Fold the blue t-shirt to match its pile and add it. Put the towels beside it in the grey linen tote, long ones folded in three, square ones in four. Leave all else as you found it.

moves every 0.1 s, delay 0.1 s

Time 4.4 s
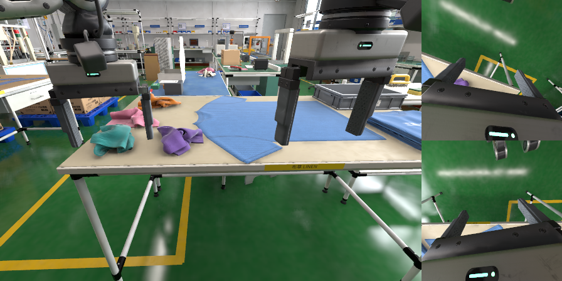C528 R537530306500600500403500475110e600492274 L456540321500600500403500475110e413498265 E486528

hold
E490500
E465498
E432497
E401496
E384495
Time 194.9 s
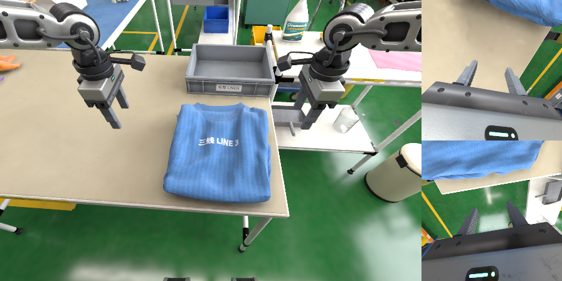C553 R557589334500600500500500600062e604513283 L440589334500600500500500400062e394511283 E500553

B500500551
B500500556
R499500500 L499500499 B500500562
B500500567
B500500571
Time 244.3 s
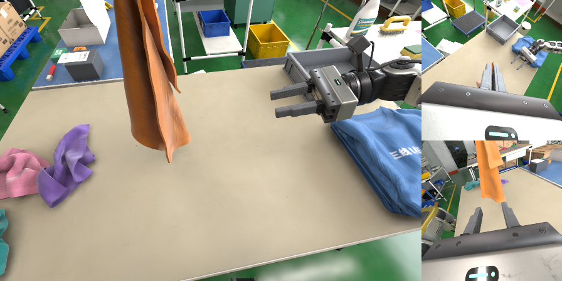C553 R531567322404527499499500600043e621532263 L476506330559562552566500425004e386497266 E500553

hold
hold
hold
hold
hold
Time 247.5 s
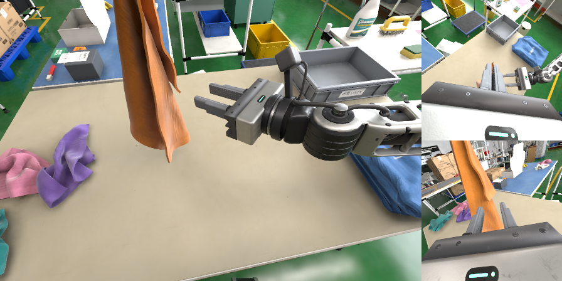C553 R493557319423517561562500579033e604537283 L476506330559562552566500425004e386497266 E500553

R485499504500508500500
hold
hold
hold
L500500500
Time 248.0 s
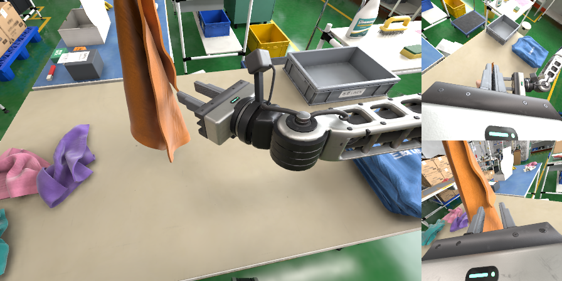C553 R488557321429517568569500572033e598539288 L476506330559562552566500425004e385497266 E500553

hold
hold
hold
hold
hold
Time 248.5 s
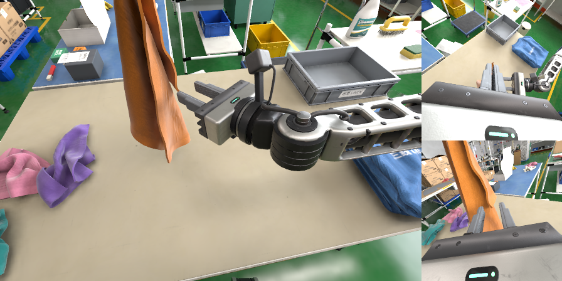C553 R488557321429517568569500572033e598539288 L476506330559562552566500425004e386497266 E500553

hold
hold
hold
hold
hold
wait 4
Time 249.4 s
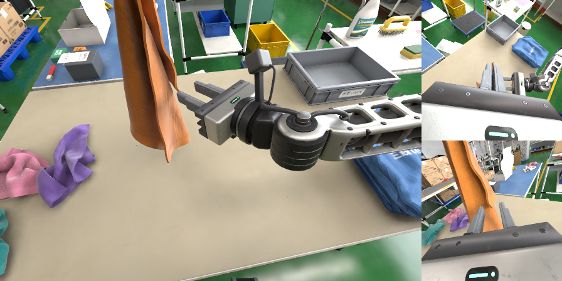C553 R488557321429517568569500572033e598539288 L476506330559562552566500425004e386497266 E500553

hold
R495501505
R490502510
R487503512
R487503512
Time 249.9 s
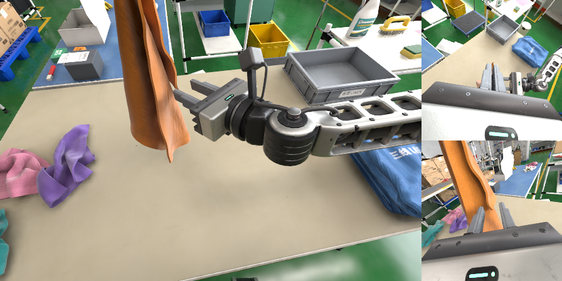C553 R484558324429517568569500572033e595539290 L476506330559562552566500425004e386497266 E500553

R488503512
R489503511
R493502507
hold
R500500500
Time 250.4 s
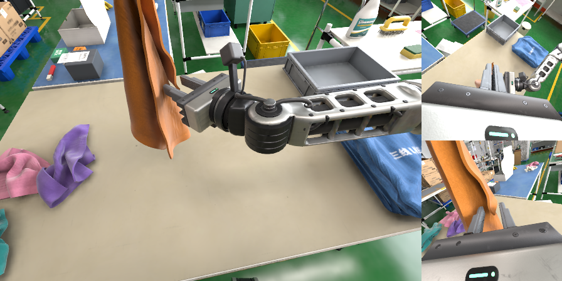C553 R480559328429517568569500572033e590540293 L476506330559562552566500425004e386497266 E500553

hold
hold
hold
hold
hold
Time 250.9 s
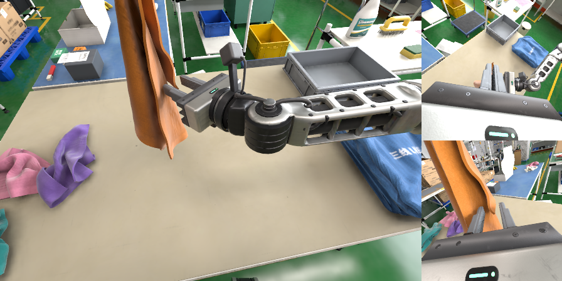C553 R480559328429517568569500572033e590540293 L476506330559562552566500425004e386497266 E500553

hold
hold
hold
hold
R500500500500501500467
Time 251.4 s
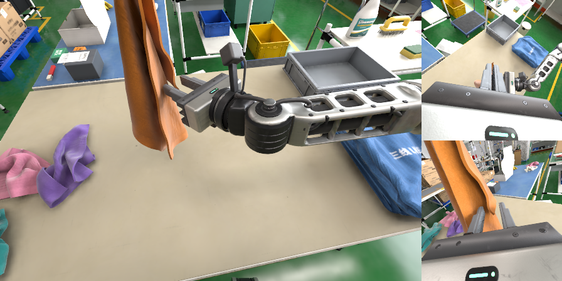C553 R480559328429517568569500572033e590540293 L476506330559562552566500425004e386497266 E500553

hold
hold
hold
hold
hold
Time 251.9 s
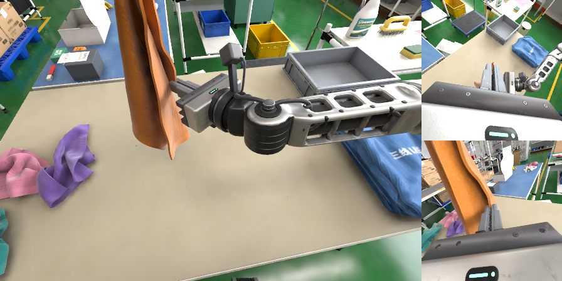C553 R480559328429517569570500572002e590540293 L476506330559562552566500425004e386497266 E500553

hold
hold
hold
hold
hold
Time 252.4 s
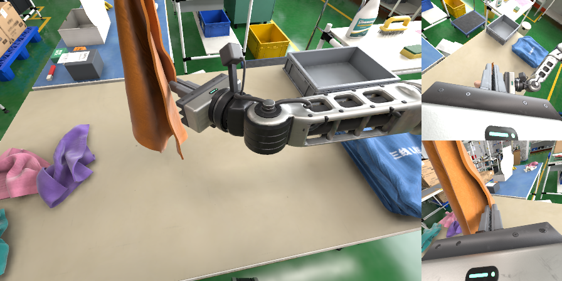C553 R480559328429517569570500572002e590540293 L476506330559562552566500425004e386497266 E500553

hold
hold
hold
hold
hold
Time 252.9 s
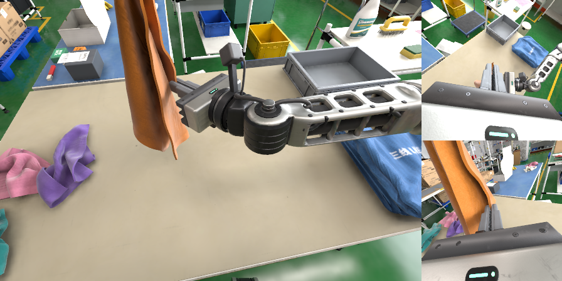C553 R480559328429517569570500572002e590540293 L476506330559562552566500425004e386497266 E500553

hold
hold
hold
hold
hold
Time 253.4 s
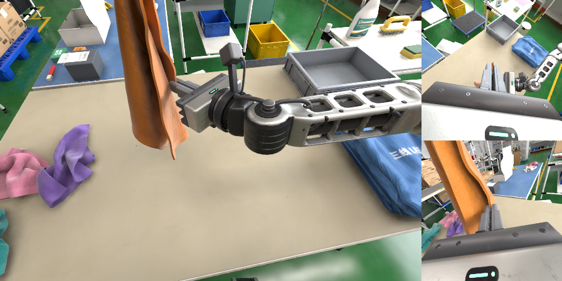C553 R480559328429517569570500572002e590540293 L476506330559562552566500425004e386497266 E500553

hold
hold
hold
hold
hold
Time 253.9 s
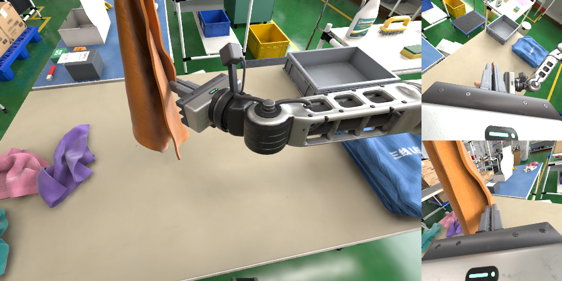C553 R480559328429517569570500572002e590540293 L476506330559562552566500425004e386497266 E500553

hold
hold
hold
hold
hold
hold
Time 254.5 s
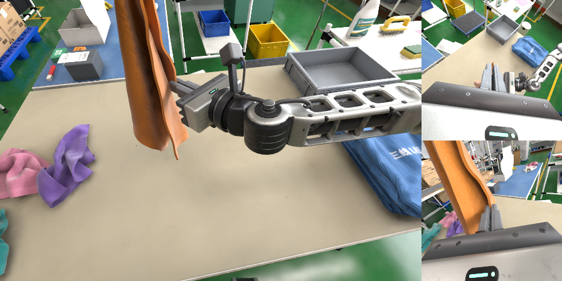C553 R480559328429517569570500572002e590540293 L476506330559562552566500425004e386497266 E500553

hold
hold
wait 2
R507498500498497497500 L500500499502505504500
R513496500496494495500 L500500498504509508500
R517495499495493494500 L500500498506511509500
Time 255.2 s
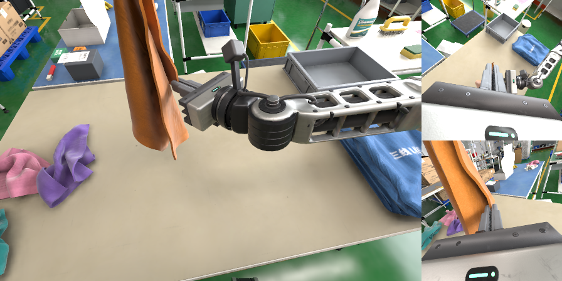C553 R482558328427522565567500574002e594535292 L476506329558564550561506421004e386496266 E500553

R516496499495494493500 L500500498506511509500
R516496499495494493500 L499500499506511509500
R516495499494493493500 L499500499505511509500
R516495499494493493500 L500500498505510509500
R515495499495493493500 L499500498506510509500
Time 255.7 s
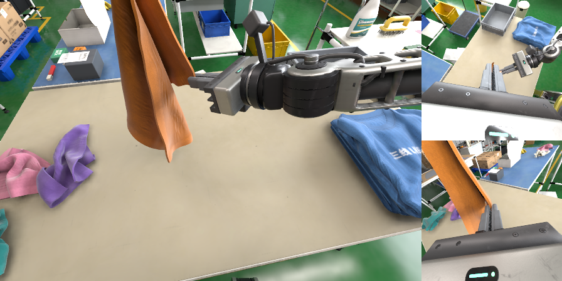C553 R491556328424537553557500582002e602518287 L476506328557568546543523413004e387496268 E500553

R514495498495494493500 L499500498506511509500
R514493498496494493500 L498501497505511510500
R513493497496495492500 L498501496505511510500
R513493496496495492500 L499500496506512509500
R513493496496494492500 L498500497506512509500
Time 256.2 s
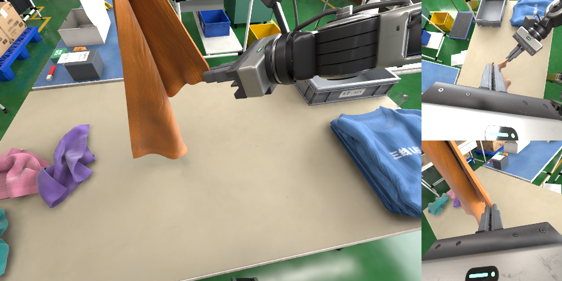C553 R498552326425550542548499588002e601494279 L475507327554573542519538409004e389496270 E500553

R513493497496495493500 L498500497505511509500
R510493499497496495500 L499500497504508507500
R507496499498497496500e485476489 L499500498503506505500
R506498498498497496500e494489493 L499500499502505505500
R506498498498498496500e501496495 L499500499502505504500
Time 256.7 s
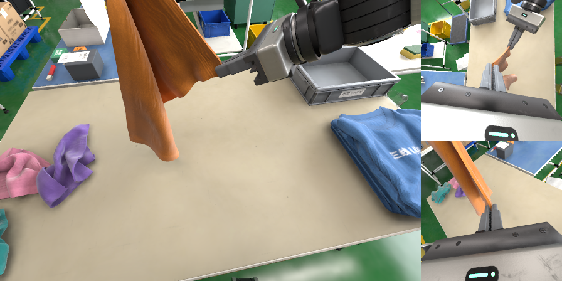C553 R503549325427559534542499591002e593477272 L475507326551577539501545410004e390495271 E500553

R508498498498498496500e502497494 L499500498503506505500
R510496497497496494500e502495492 L498500497504508507500e502495498
R512493496496495493500e501494491 L498500496505510509500
R512492496496496492500e500492490 L498500495505512509500
R511492495497496492500e498491490 L498501494505512509500
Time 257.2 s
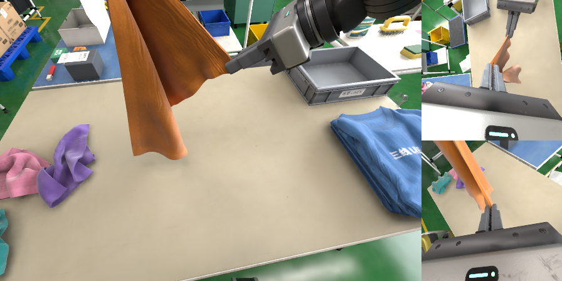C553 R508546324431567526536500593002e594474267 L474508324547580536481549415004e391493271 E500553

R510491494497496491500e497490490 L498501494504512508500
R510490493497496491500e497491490 L498501494504512509500
R510490493497495492500e499494492 L498501494504513509500
R510490494497495492500e501497494 L498501494505513509500
R510490494497495492500e503499495 L498501494505512508500
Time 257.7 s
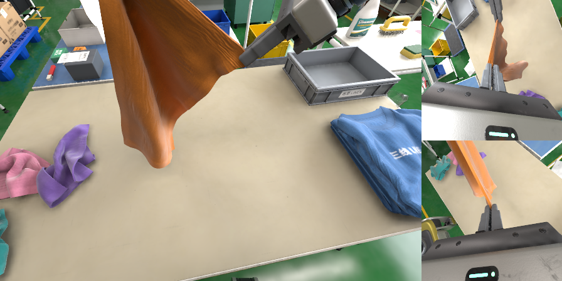C553 R513540321440578518529500596002e593470263 L474509321543584532455551426004e393493272 E500553

R510490493498495492500e503500496 L497501494504512509500
R510490493498496492500e503501497 L497501494504513509500
R510491493497496491500e503501499 L498501493504513509500
R508493491497495491500e502501501 L498503492503514509500
R506494490498494491500e501501501 L497505490502515510500
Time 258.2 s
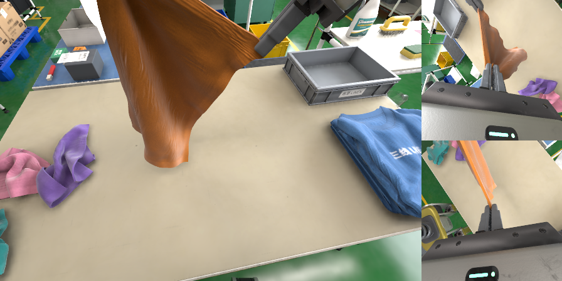C553 R518535317451586511522500598002e595471261 L474511317537588528432547443004e394492274 E500553

R506494489498494491500e501502501 L497506490501515510500
R506493489498494491500e501502502 L497506490501515510500
R506493488498494491500e501502503 L498506490501515511500
R505494488498494491500e500502504 L498507489501516511500
R505494489498494491500e500502504 L498507489501516510500
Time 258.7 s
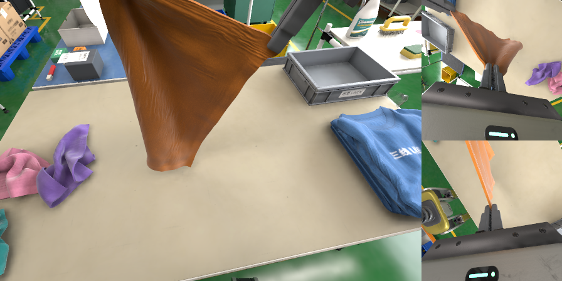C553 R521531312464593505512499599002e595472262 L473514312528594521412534467004e397491276 E500553

R505494489499494492500e499502504 L497507489501516510500
R504494488499495492500e498500502 L498509489500516509500
R503495487499496492500e497498501 L498510488499516509500
R502496487499496493500e496497500 L498511488498516508500
R501495487499497493500e496497500 L499511488498517508500
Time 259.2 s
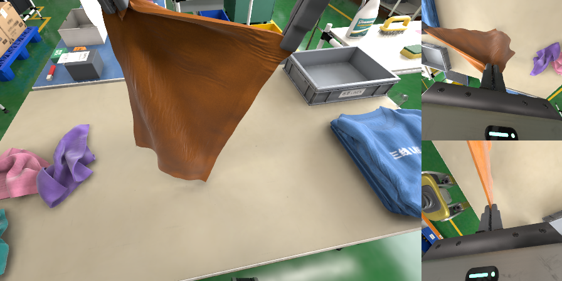C553 R523528306478597502505499600002e594471263 L473519306519597513402520495004e399492278 E500553

R501495487499497493500e497498500 L500512488498517508500
R502495487499496494500e497498501 L500512488499517508500
R502495488499496494500e497498500 L501511488499517507500
R501495490500497494500e497498501 L500509490498514506500
L500505494499508504500
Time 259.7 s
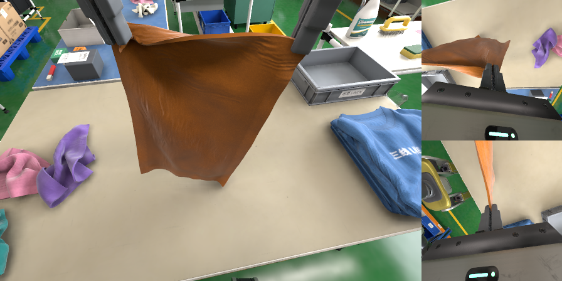C553 R524525300489599500500500600002e592470263 L473525300509599506403507523004e401492281 E500553

hold
hold
hold
R500500499
hold
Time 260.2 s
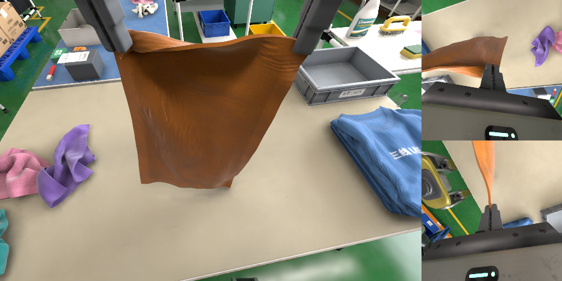C553 R524525299490600500500500600002e592470263 L473525299508600506403506526004e402492281 E500553

hold
hold
hold
hold
hold
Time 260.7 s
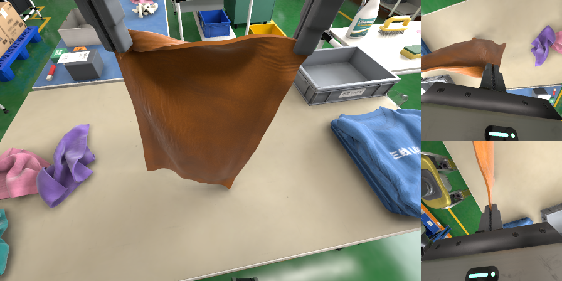C553 R524525299490600500500500600002e592470263 L473525299508600506403506525004e402492281 E500553

hold
hold
hold
hold
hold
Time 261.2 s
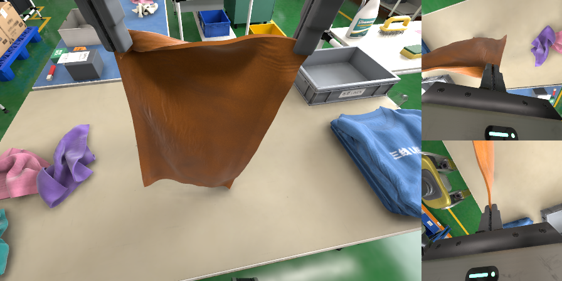C553 R524525299490600500500500600002e592470263 L473525299508600506403506525004e402492281 E500553

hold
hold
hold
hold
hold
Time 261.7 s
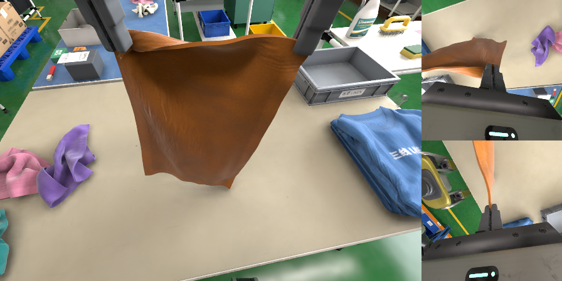C553 R524525299490600500500500600002e592470263 L473525299508600506403506525004e402492281 E500553

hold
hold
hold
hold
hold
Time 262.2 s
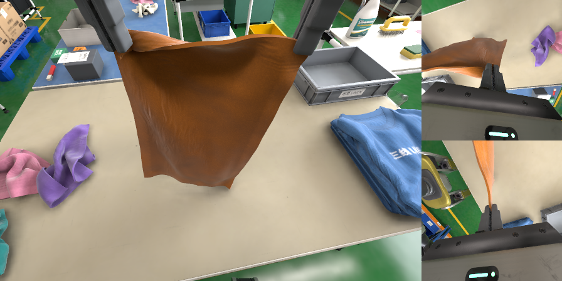C553 R524525299490600500500500600002e592470263 L473525299508600506403506525004e402492281 E500553

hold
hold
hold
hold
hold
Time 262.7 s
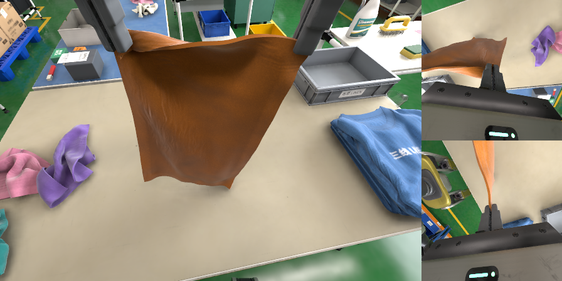C553 R524525299490600500500500600002e592470263 L473525299508600506403506525004e402492281 E500553

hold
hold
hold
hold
R501499495500500497500 L499500495499502501500
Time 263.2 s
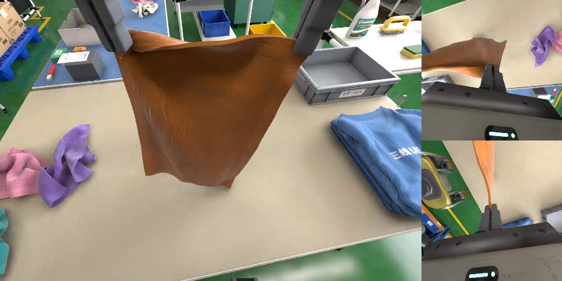C553 R524525299490600500500500600002e592470263 L473525299508600506403506525004e402492281 E500553

R502499489500500495500 L498499489499503502500
R502498486500500494500 L498498486499504502500
R502498486500500493500e495496498 L499498486498504502500
R502498486500499493500e496498500 L499498486498504502500
R502499487499499493500e496498501 L498498486498504503500
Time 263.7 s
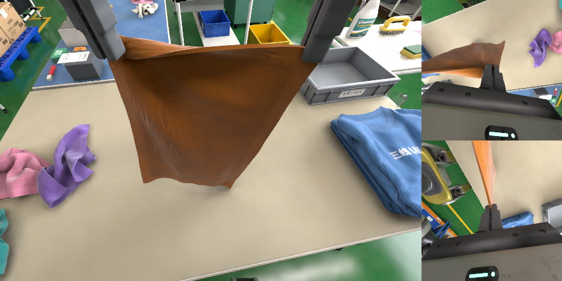C553 R525524293501600500500500600002e590468262 L472524293505600503405504531004e402491280 E500553

R502498487499500494500 L498498486498504503500
R503498486500500493500 L498498486498504503500
R503498486500500493500 L498499487499504502500
R502499487500500494500e495497500 L497499488499504502500
R502499492500500496500e498500502 L497499493499502502500
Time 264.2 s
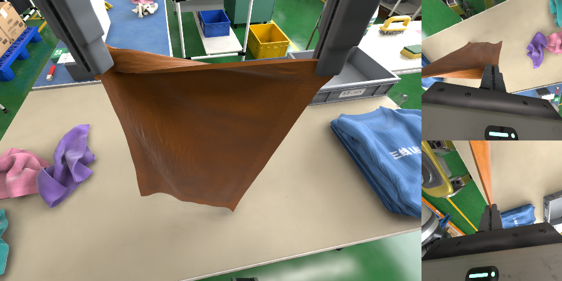C553 R526523286512599500500500600002e587466261 L472523286501600501408501538004e402490280 E500553

hold
L499500500
R502501500
hold
hold
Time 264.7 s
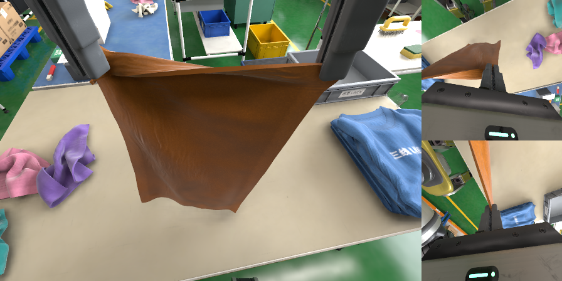C553 R526523285513599501500499600002e587466261 L472523285501600500408501539004e403490280 E500553

hold
hold
hold
hold
hold
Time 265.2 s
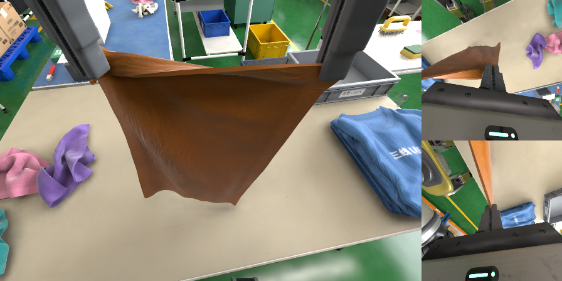C553 R526523285513599501500499600002e587466261 L472523285501600500408501539004e403490280 E500553

hold
hold
hold
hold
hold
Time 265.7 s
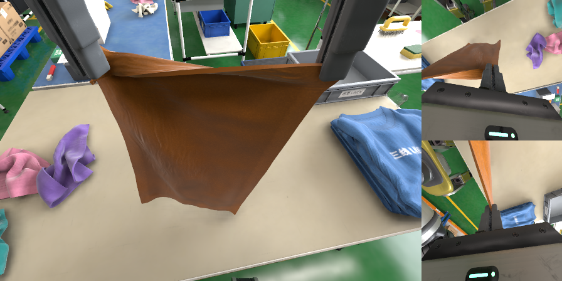C553 R526523285513599501500499600002e587466261 L472523285501600500408501539004e403490280 E500553

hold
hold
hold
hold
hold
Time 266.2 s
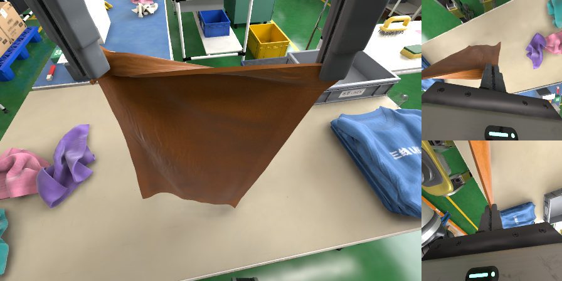C553 R526523285513599501500499600002e587466261 L472523285501600500408501539004e403490280 E500553

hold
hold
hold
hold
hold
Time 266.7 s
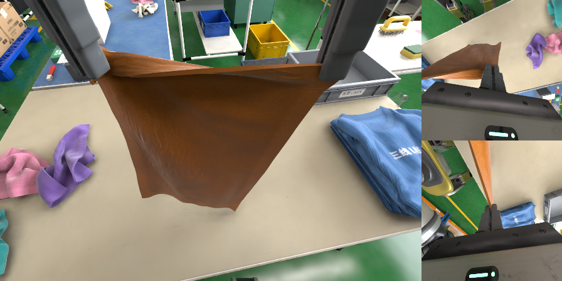C553 R526523285513599501500499600002e587466261 L472523285501600500408501539004e403490280 E500553

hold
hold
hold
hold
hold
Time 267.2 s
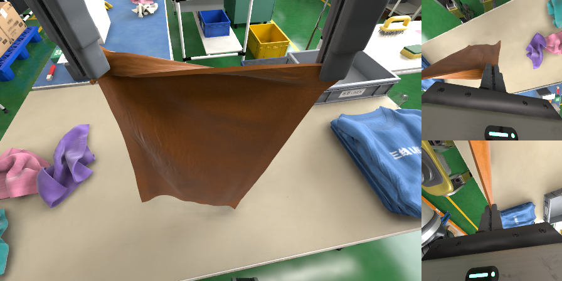C553 R526523285513599501500499600002e587466261 L472523285501600500408501539004e403490280 E500553

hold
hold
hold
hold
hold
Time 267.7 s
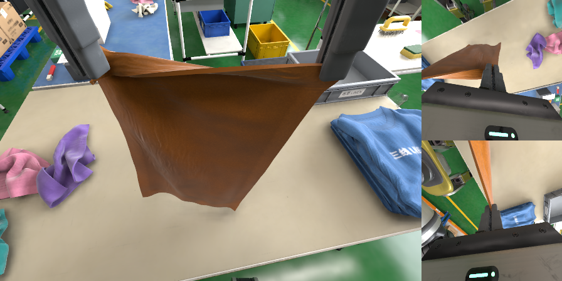C553 R526523285513599501500499600002e587466261 L472523285501600500408501539004e403490280 E500553

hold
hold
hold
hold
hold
R501505503 L499507503
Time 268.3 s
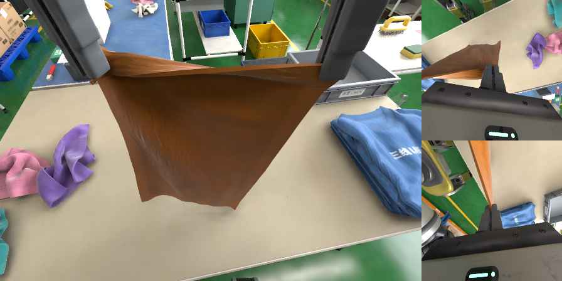C553 R526523285513599501500499600002e587466261 L472523285501600500408501539004e403490280 E500553

R500509506 L500514506
R499511508 L501518509
R499511509 L501518510
R499512510 L500519510
R500513512 L500519512e498508503
